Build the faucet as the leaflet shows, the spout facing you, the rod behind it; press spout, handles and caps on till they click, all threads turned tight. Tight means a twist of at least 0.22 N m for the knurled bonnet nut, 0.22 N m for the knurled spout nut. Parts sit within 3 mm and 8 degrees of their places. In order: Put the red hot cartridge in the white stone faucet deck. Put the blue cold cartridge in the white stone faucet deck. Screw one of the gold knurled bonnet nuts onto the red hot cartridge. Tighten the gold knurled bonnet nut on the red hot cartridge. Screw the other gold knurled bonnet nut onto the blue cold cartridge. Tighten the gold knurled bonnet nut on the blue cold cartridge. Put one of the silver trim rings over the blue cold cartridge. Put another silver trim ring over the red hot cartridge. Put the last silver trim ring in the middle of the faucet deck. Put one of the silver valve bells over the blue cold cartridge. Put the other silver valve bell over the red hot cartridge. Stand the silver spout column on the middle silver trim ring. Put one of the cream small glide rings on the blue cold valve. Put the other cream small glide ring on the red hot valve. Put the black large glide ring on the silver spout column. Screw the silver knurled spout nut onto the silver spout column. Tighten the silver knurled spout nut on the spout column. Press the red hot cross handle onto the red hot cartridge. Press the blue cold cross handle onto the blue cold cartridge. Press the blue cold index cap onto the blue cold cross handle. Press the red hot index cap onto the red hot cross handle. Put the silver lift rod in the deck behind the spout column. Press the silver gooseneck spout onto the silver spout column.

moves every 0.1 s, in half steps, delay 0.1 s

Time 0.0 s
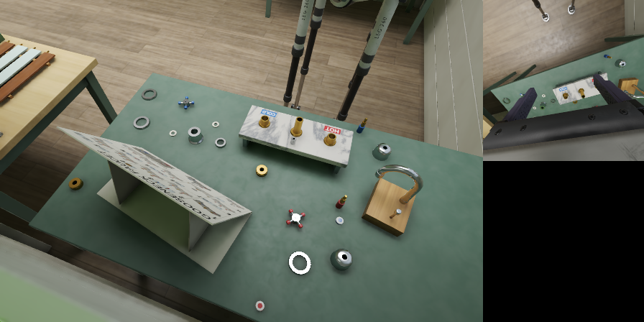C557 R551592436501600500590500456110e634568434

hold
R501506488500496500500
R504514471500492500460
R508526447500488500460
R512536428500488500460
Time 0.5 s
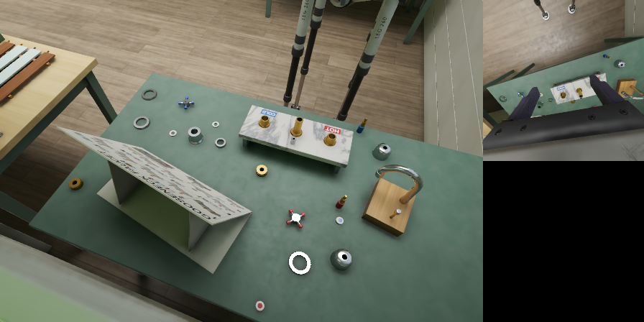C557 R552594432501600500591500459090e635569434

R514542414500488500460e514530490
R515546410500488500461e511528491
R513546409499488502500
R513546409497488500500
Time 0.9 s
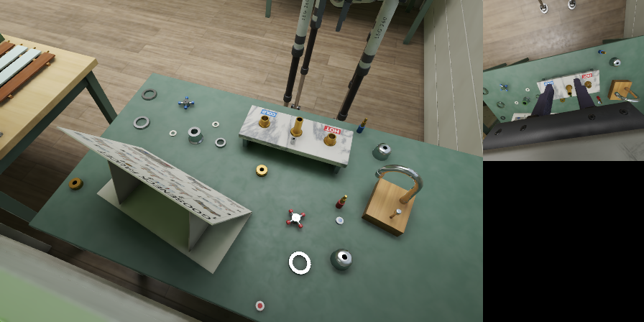C557 R555603413501600501595500468033e637575432

R514548407498490499500
R514550407498490499500
R513550409499490502500
R513548409499490502500
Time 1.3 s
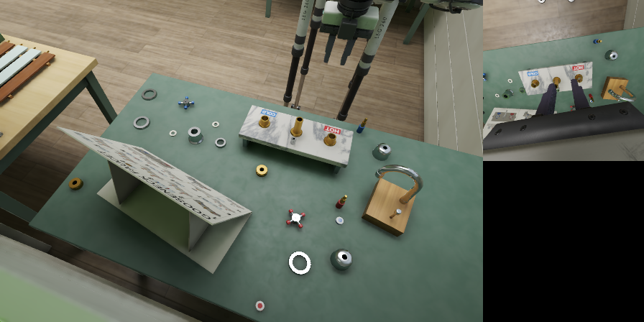C557 R559614394501600501597499476030e637583428

R512550410497490500500e488516486
R512552410498490499500e484498491
R512552410497490500500e479500488
R512552410499490502500e477516481
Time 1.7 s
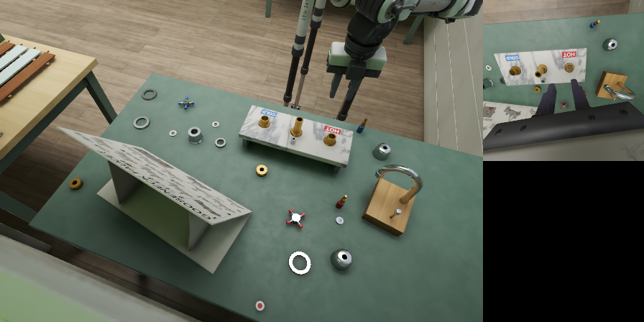C557 R562625374501600501599499483030e635586425

R512552410499490502500
R512554410497490500500
R511556412497490500500
R511558415500488500500
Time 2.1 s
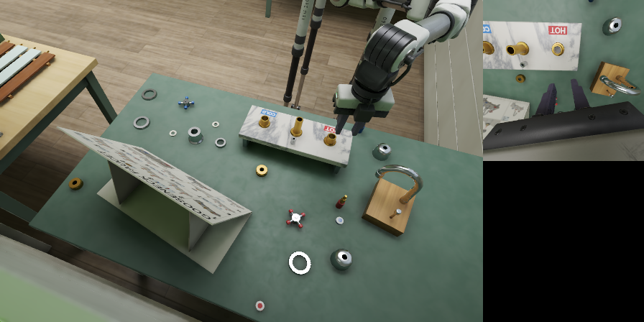C557 R566637355500600500600500490030e628591420

R511562415500488500500
R510564417497490500500
R509566425497490500500
R508570434497488500500
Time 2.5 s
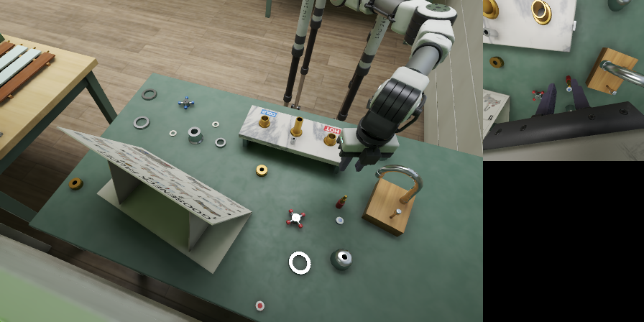C557 R569650337500600501600500498030e618599414

R506566453497490500500
R503552475498494499500
R500530490500496500500
hold
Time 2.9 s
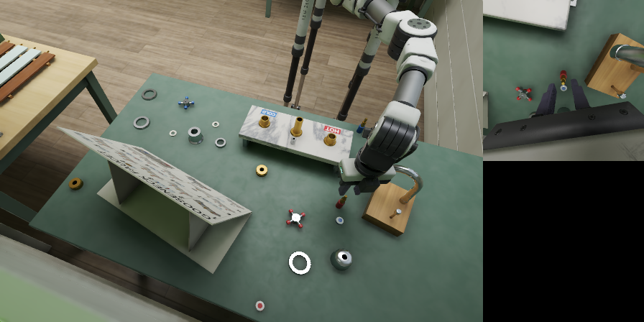C557 R570663329500600501600499505030e609606410

hold
hold
R500500500
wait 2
R500502500
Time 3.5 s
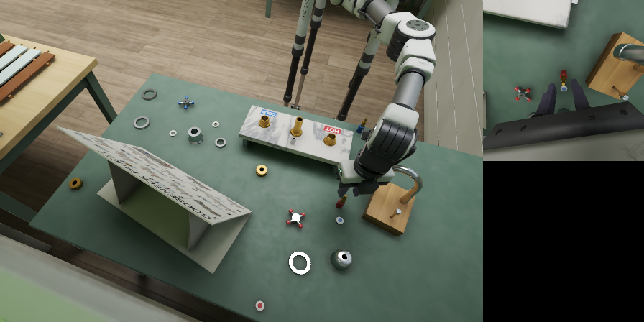C557 R570663329500600500600500505030e609607410

R500512500
R500526500
R500538497498500499500
R500544497
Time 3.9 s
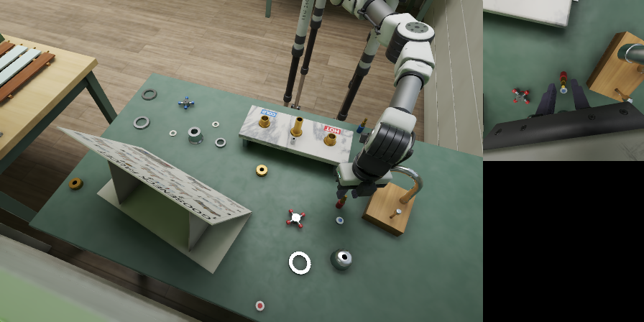C557 R570667329500600500600500505030e609609410

R498540499500502500500
R498528499499502502470
R498514499
R500504500500498500500
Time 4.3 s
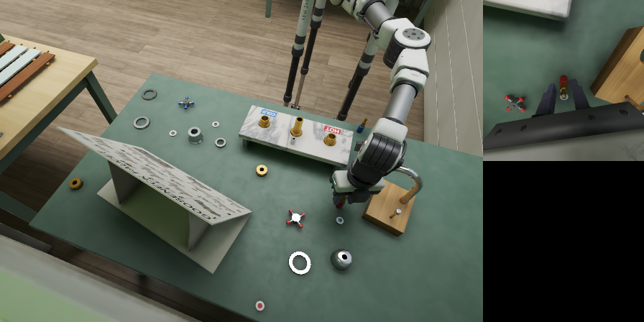C557 R570674328500600499600500504027e609613410

hold
hold
hold
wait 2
R500478503500496500500
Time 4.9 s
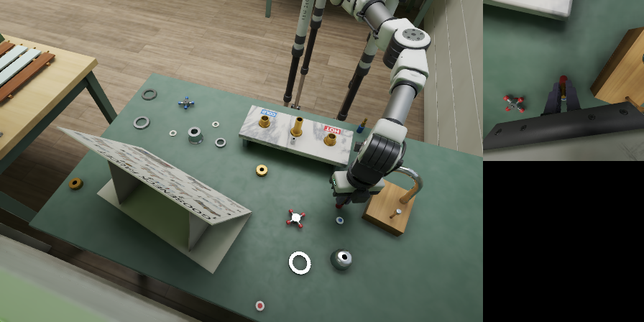C557 R570675328500600500600500505011e609613410

R501454508500492500500
R499432529500482500500
R497424549500470500500
R496426568500466500500
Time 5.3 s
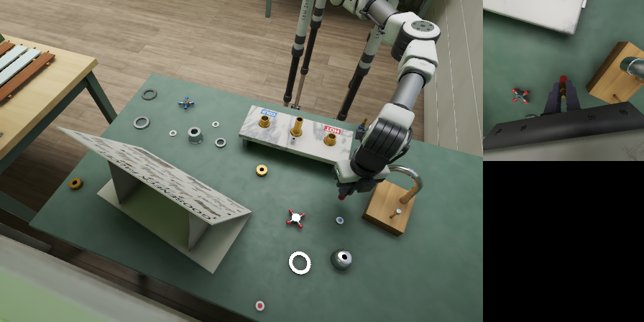C557 R569664333500600499599500515011e613608411

R495432583502464501500
R495440590503464500500
R495446590503464500500
R493456589502462501500
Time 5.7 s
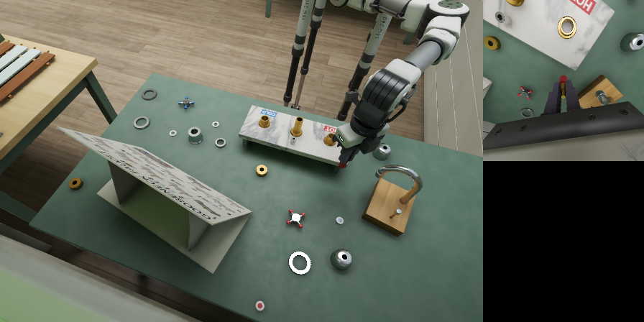C557 R568650350501600499591500541011e627599417

R495464587502462501500
R495478580503464500500
R494490567504466501500
R496508544502474501500
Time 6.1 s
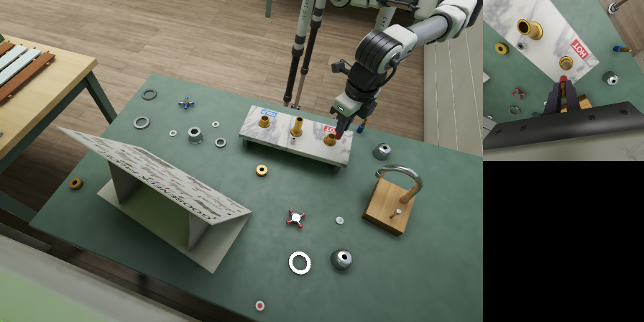C557 R567644368501600499577500564011e636592424

R498520520502484501500
R498518506
R500508500500498500500
R500500500
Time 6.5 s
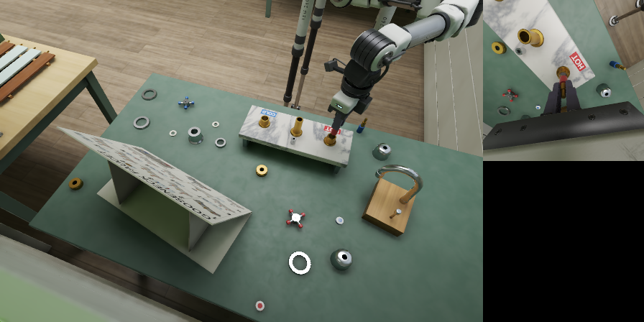C557 R566647372500600500570500572011e639593425

hold
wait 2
R500502500
R497506500
R497510500
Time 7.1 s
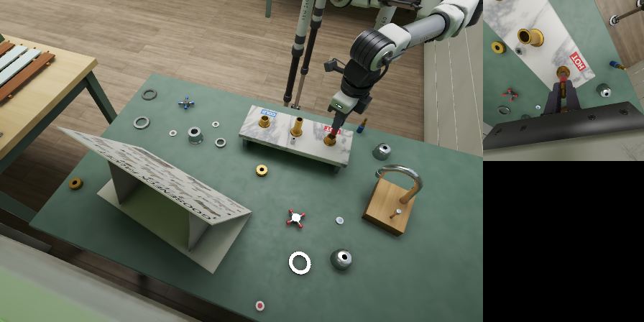C557 R566647372500600500570500572011e639593425

R500512500
R500512500
R500512500
R500512500
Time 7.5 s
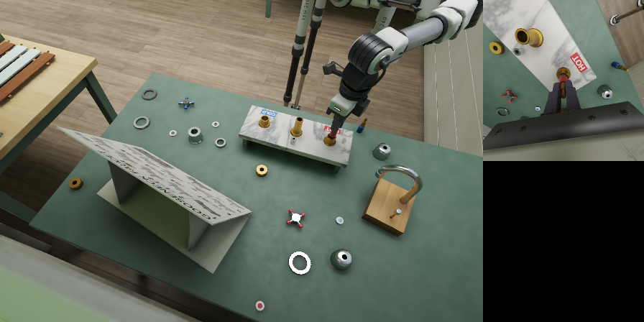C557 R566649372500600500570500572011e639594425

R500512500
R500510500
R500510500
R500512500
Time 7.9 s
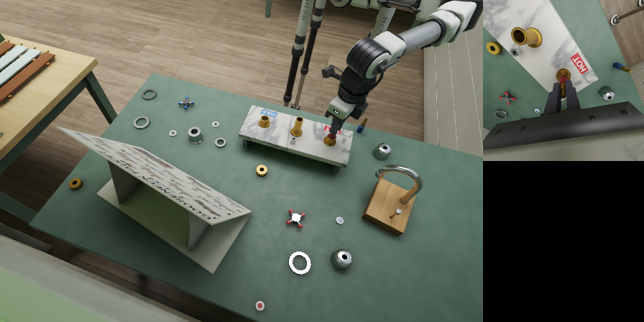C557 R566652372500600500570500572011e639595425

R500512500
R500510500
R500510500
R500512500
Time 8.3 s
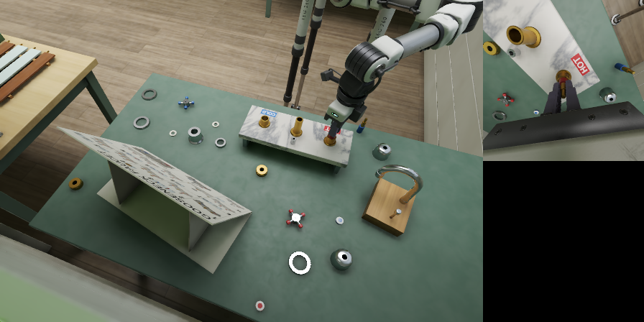C557 R566654372500600500570500572011e639596425

R500510500
R500506500
R500502500500500500513
hold
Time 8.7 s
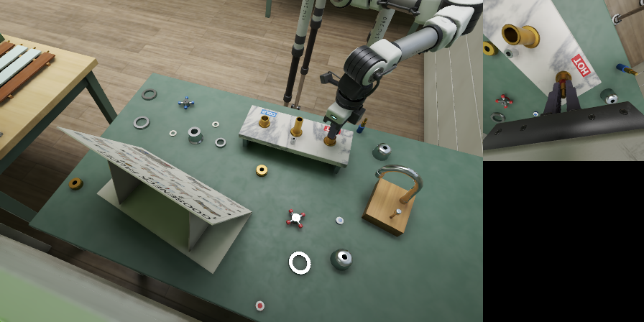C557 R566656372500600500570500572011e640597425

hold
hold
hold
hold
R500478500
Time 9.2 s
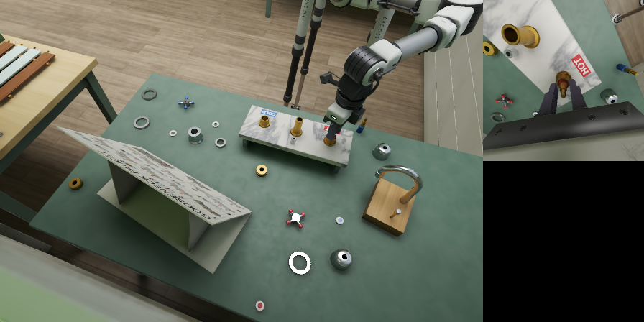C557 R566656372500600500570500572024e640597425

R502454501
R507438505500498500500
R515436510500496500506
R539458528500492500500
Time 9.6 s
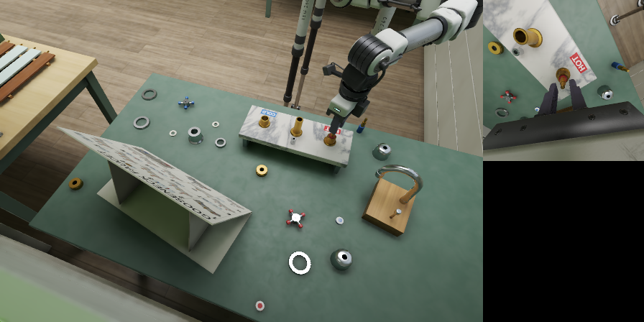C557 R566648373500600500569500572024e640593426

R563486542500488500500
R579514551500488500500
R584532555500488500500
R583544556502488501500
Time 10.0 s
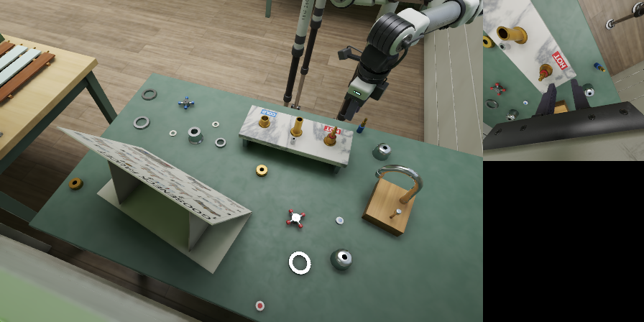C557 R578644381500600499564500577030e650590435

R579550554503488500500
R574556548501488498500
R563560540500490500500
R540552526500492500500
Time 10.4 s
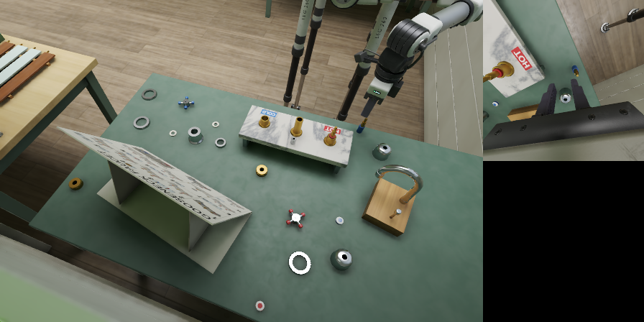C557 R595654393500600500556500583030e665596451

R518542513
R505524503
hold
hold
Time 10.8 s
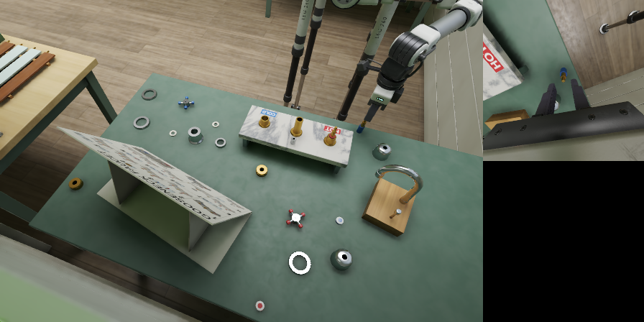C557 R601663397500600500554500584030e669600456

hold
hold
R498512503500498500500
R494526505
R495536504
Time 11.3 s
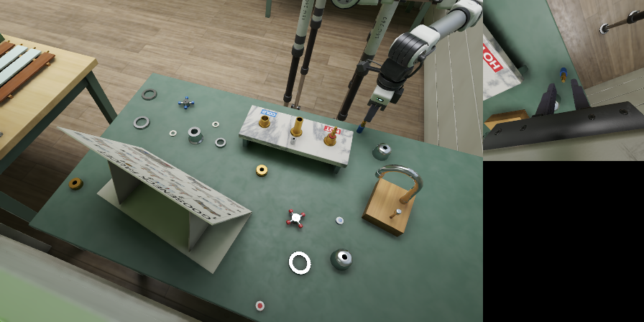C557 R601664397500600500553500585030e669600456

R499540502
R499536502500502500500
R499530502500502500470
R500518500
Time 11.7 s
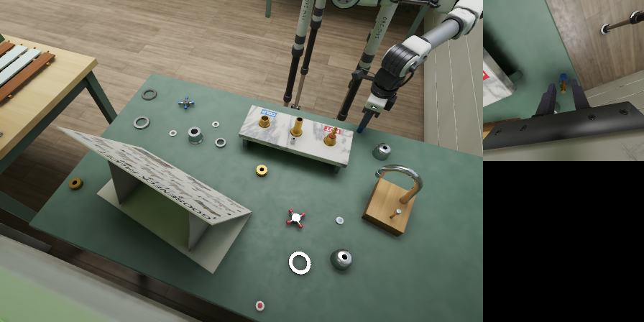C557 R600672398500600500553500585030e669604455

R501506498500498500500
hold
hold
hold
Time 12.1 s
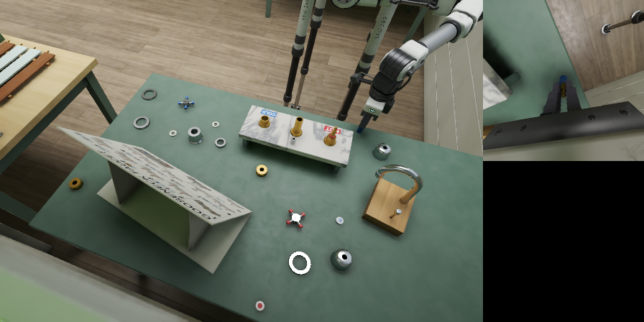C557 R600674398500600500553500585011e669605455

hold
hold
R496478499500496500500
R487458501500490500500
R464446499500480500500
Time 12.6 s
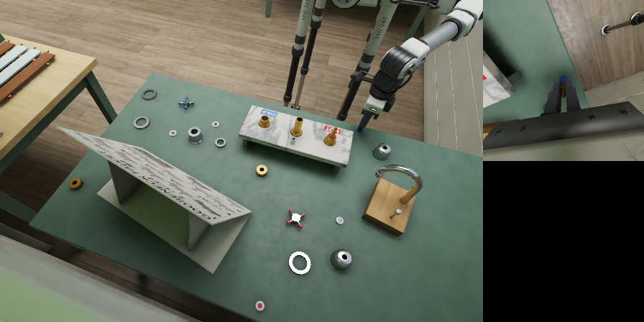C557 R599671397500600500551500586011e669604455

R437442495500470500500
R419442494500468500500
R410448495502470501500
R406452494502470501500
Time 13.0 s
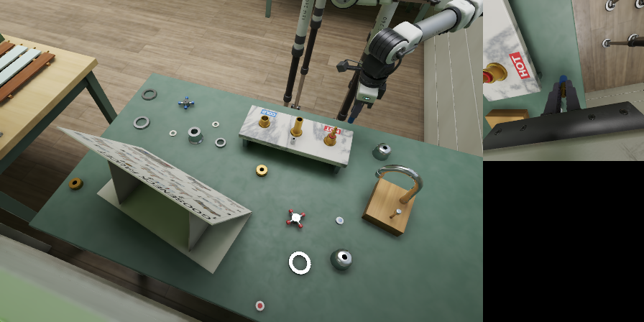C557 R585659396500600500532500595011e662597447

R404456493500470500500
R403460492499470502500
R401464494499470502500
R401466494500470500500
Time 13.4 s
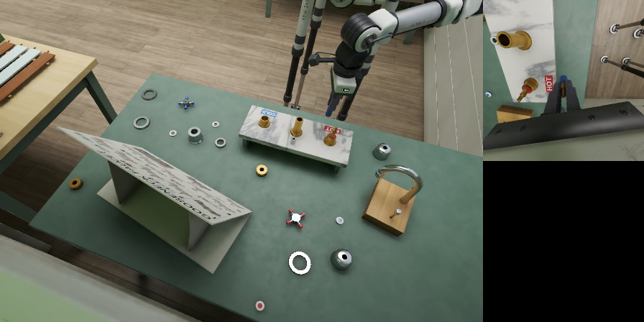C557 R564650394500600500509500600011e648589434

R400468493502472501500
R399470494500470503500
R399474494499470502500e414496459
R400478493500468500500e411514456
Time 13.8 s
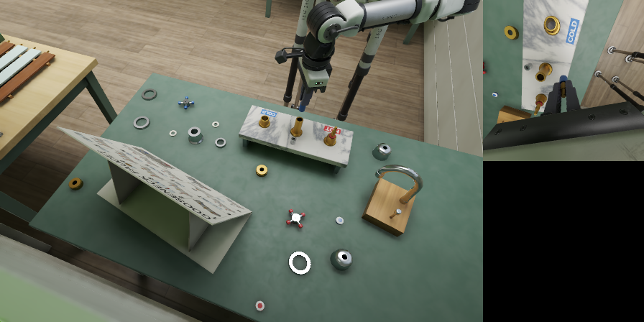C557 R543643392500600500486500599011e630584423

R400486493500466500500e408510464
R410498492500466500500
R425510495499468502500
R453522496499476502500
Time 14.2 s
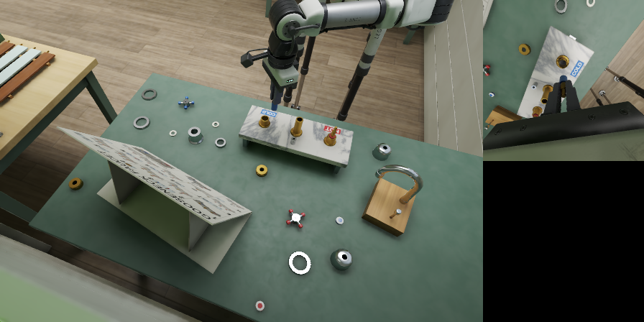C557 R522641391500600501462499593011e611585415

R480528498500486500500
R496520499500494500500
hold
hold
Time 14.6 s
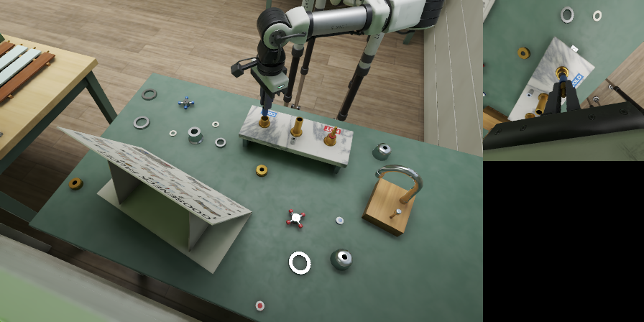C557 R518646390500600500454500589011e605586414

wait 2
R501502498
R501506496
R502510494
R501510498
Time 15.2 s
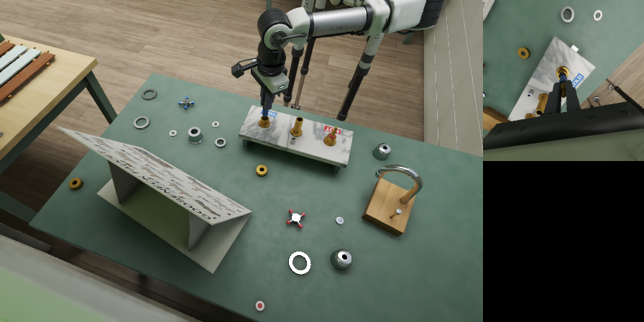C557 R518646390500600500454500589011e605587414

R500510500
R500510500
R500512500
R500512500
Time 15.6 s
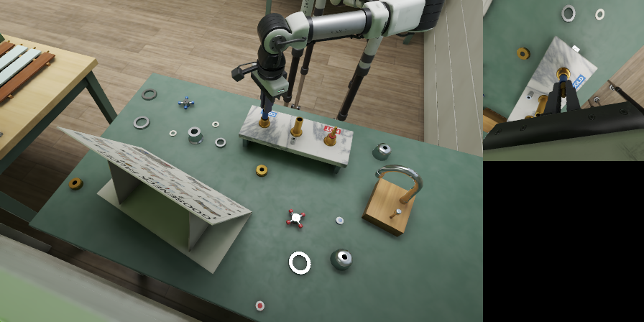C557 R518649389500600500454500589011e605588413

R500512500
R500510500
R500510500
R500512500
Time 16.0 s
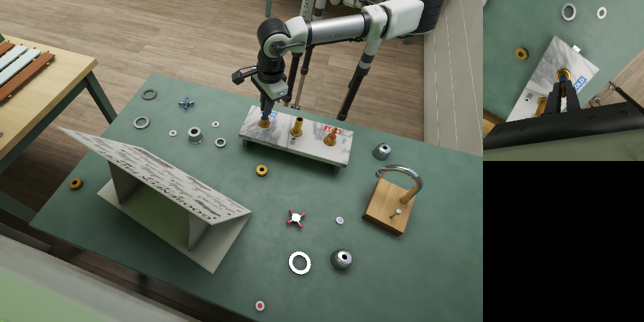C557 R518651389500600500454500589011e605589413

R500512500
R500512500
R500510500
R500510500
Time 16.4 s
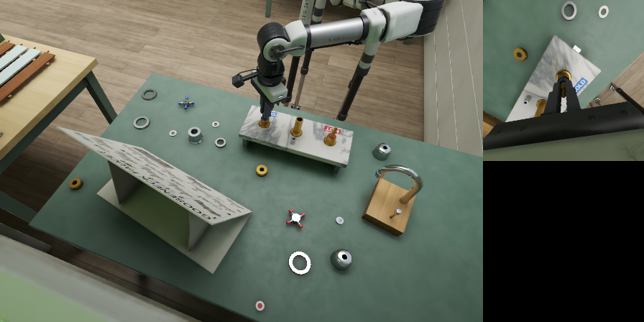C557 R518654389500600500454500589011e605590413

R500512500
R500510500
hold
R500502500500500500514
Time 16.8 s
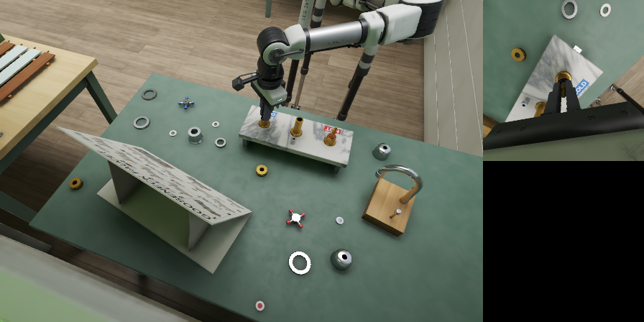C557 R518656389500600500454500589011e605591412

hold
hold
hold
hold
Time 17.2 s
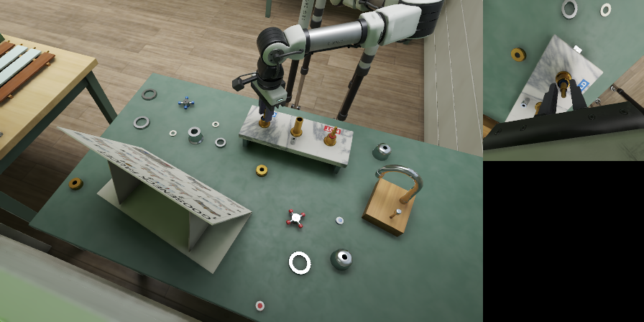C557 R518656389500600500454500589025e605591412

R500500500
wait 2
R500476500
R500452500500498500500
R499438494500490500500
R499440484500482500530
